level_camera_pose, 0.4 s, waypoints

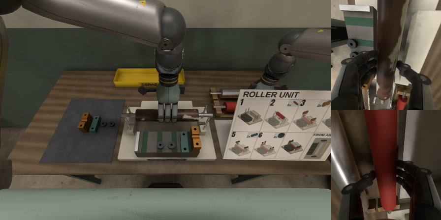R 417 536 400, -1 100 -9, 0 -9 -100, 43, tips 0 -30 144, 23 30 146, 0 30 147, -23 30 147. L 7 437 288, -1 99 -16, 0 16 99, 42, tips 0 32 144, 23 -27 146, 0 -27 147, -23 -27 146. Base. Head 0 55. Camera 558, 0 82 57, 100 0 0
R604634350499600491500491400043t500500500i500500500m500500500r500500500 L502609322499599484500516599042t500500500i500500500m500500500r500500500 B500500500 E500500

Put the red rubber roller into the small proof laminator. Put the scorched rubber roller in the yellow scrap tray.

R604634350499600491500491400028t500537482i500476493m500475492r500475492 L500596327499599485500515599028t500460482i500521493m500521493r500521493 B500501500 E501500
